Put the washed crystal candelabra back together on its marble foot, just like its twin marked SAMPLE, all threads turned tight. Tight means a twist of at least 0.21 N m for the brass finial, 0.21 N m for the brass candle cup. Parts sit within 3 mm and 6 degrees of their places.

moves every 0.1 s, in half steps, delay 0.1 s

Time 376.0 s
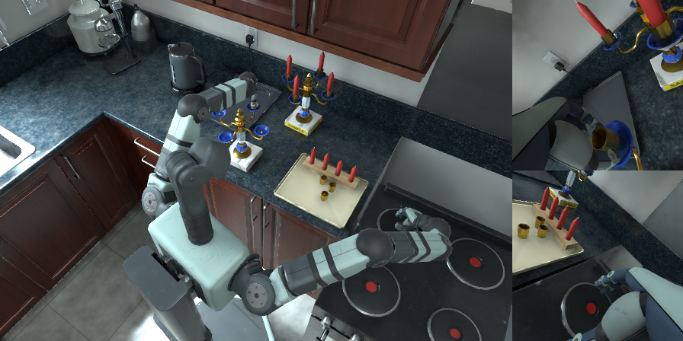C551 R617764402475597507529500596074t512496604i520583605m505583605r492534555e567694347 L496741531499600499494499400016t513482605i512442605m505463559r492465552e452677450

Lt498489498i502511498
hold
Lt497489498i503511497
Lt496489498i504511497
Lt496488498i505512497
Lt496487498i504512497
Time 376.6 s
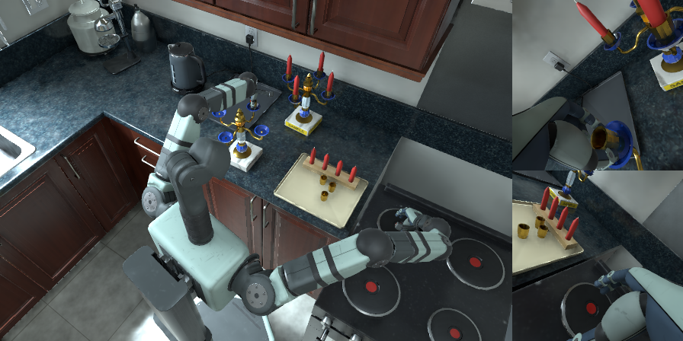C551 R617764402475597507529500596074t512496604i520583605m505583605r492534555e567694347 L496741532500600499494499400014t510480605i515444606m505463559r492465552e452677450

Lt497486499i503513497
Lt498486499
Lt500486499i499512497
Lt497498500i503501500
Lt496501500i504499500
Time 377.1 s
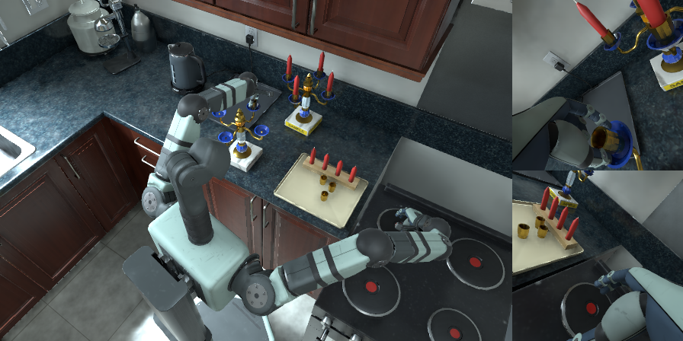C551 R617764402475597507529500596074t512496604i520583605m505583605r492534555e567694347 L496741531500600499494499400007t500476605i524448606m505463559r492465552e452677450

Lt497502500i504498500
Lt501504500i499495500
Lt508506500i492493500
Lt514507500i487493500
Lt514505499i487496499
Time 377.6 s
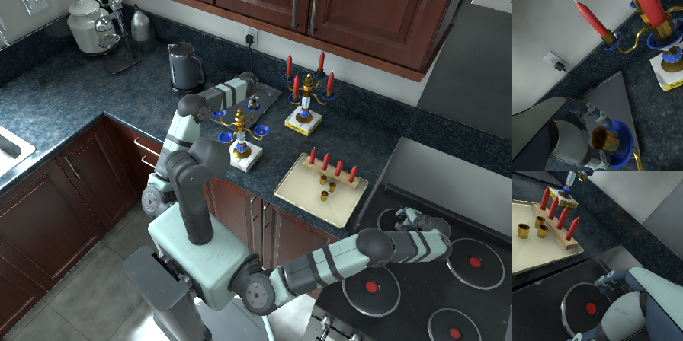C551 R617764402475597507529500596074t512496604i520583605m505583605r492534555e567694347 L496741532499600499494499400014t500480605i525444606m505463559r492465552e452677450

Lt509500499i492502499
Lt504493499i497508499
Lt501488498i501512498
Lt498489498i502512498
hold
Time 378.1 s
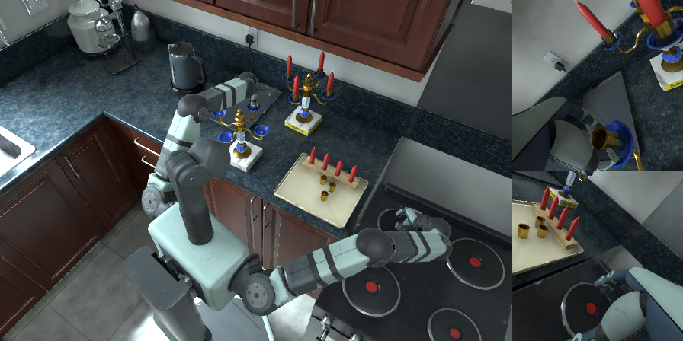C551 R617764402475597507529500596074t512496604i520583605m505583605r492534555e567694347 L495741532499600499494499400014t514480605i513444605m505463559r492465552e452677450

Lt497489498i502511497
Lt496489498i503511497
Lt496488498i504512497
Lt496487498i505512497
Lt497486498i504513497
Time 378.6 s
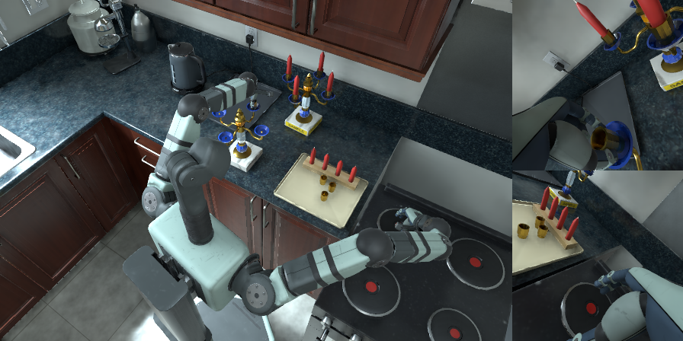C551 R617764402475597507529500596074t512496604i520583605m505583605r492534555e567694346 L496741532500600499494499400014t509480605i516444606m505463559r492465552e452677450

Lt498486499i502513497
Lt500486499
Lt497497500i503503500
Lt496500500i504500500
Lt496502499i505498499
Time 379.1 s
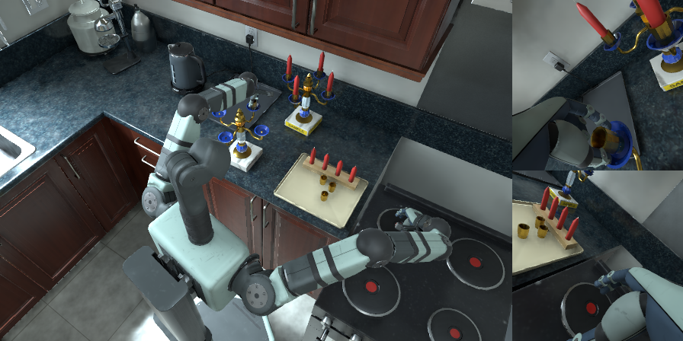C551 R617764402475597507529500596074t512496604i520583605m505583605r492534555e567694346 L496741531500600499494499400008t500476605i524448606m505463559r492465552e452677450

Lt498503499i501497499
Lt505506500i495494500
Lt512507500i488493500
Lt515506500i486495500
Lt511502500i490499500
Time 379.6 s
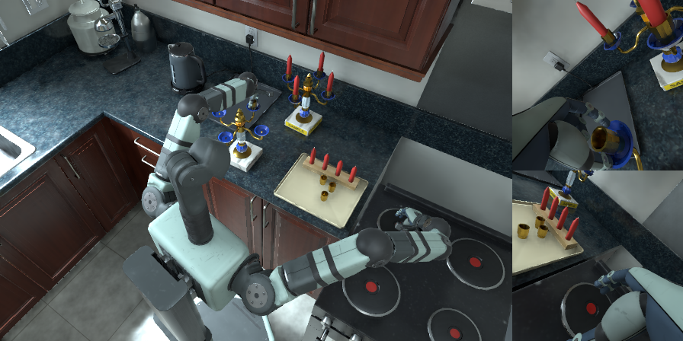C551 R617764402475597507529500596074t512496604i520583605m505583605r492534555e567694347 L495741532499600499494499400017t503482605i522442605m505463559r492465552e452677450

Lt506495499i496505499
Lt502489499i500511499
Lt501487498i501513498
Lt498490498
Lt497490498i502511497
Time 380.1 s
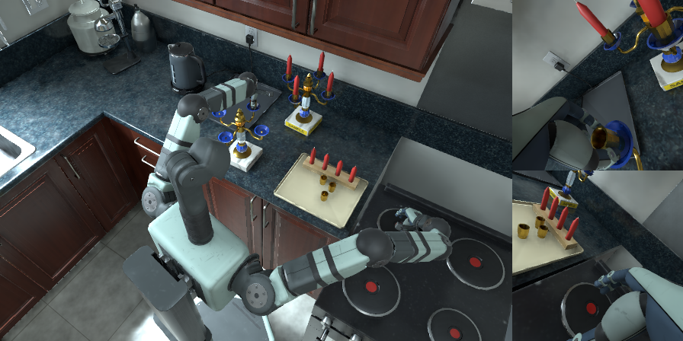C551 R617764402475597507529500596074t512496604i520583605m505583605r492534555e567694347 L496741531500600499494499400014t513480605i512444606m505463559r492465552e452677450

Lt497489498i504511497
Lt496489498
Lt496488498i505512497
Lt496487498i504512497
Lt497486499i503513497
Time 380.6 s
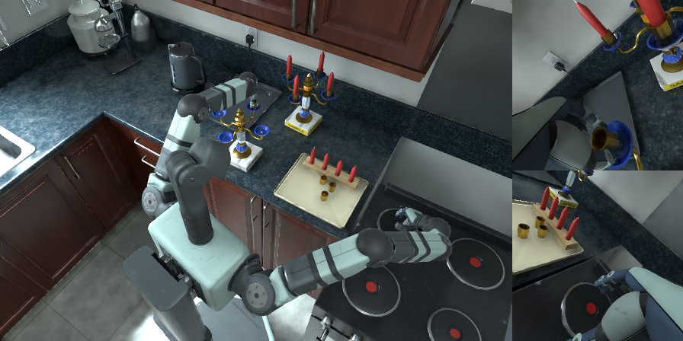C551 R617764402475597507529500596074t512496604i520583605m505583605r492534555e567694347 L496741531500600499494499400013t507479605i519445606m505463559r492465552e452677450

Lt499486499i501513497
hold
Lt496499500i503501500
Lt495501500i504498500
Lt497502500i503497500
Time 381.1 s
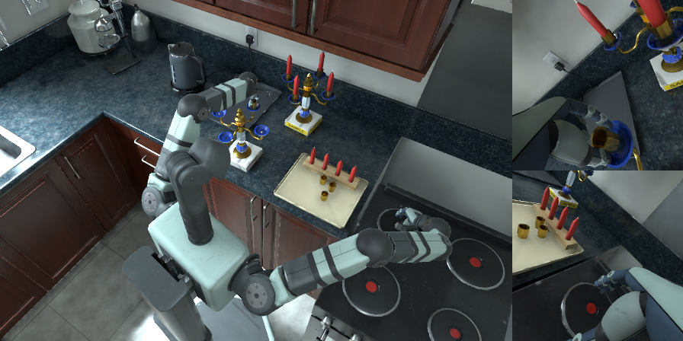C551 R617764402475597507529500596074t512496604i520583605m505583605r492534555e567694347 L496741531500600499494499400008t499477605i526449606m505463559r492465552e452677450

Lt503505499i498495499
Lt510506500i491493500
Lt514507500i486494500
Lt513504500i488497500
Lt508498499i493503499
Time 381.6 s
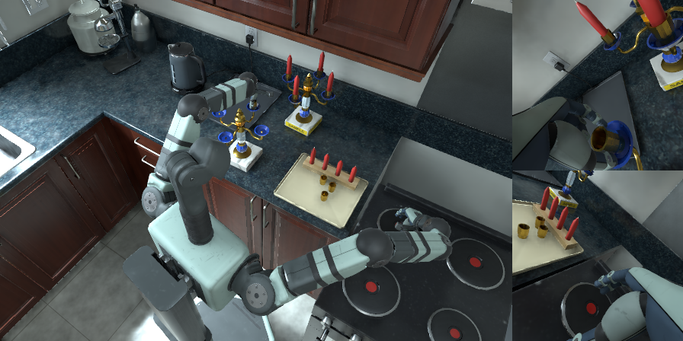C551 R617764402475597507529500596074t512496604i520583605m505583605r492534555e567694347 L496741532499600499494499400019t508483605i517440606m505463559r492465552e452677450

Lt503491499i498509499
Lt501488498i501512498
Lt498489498i502512498
hold
Lt497489498i503511497
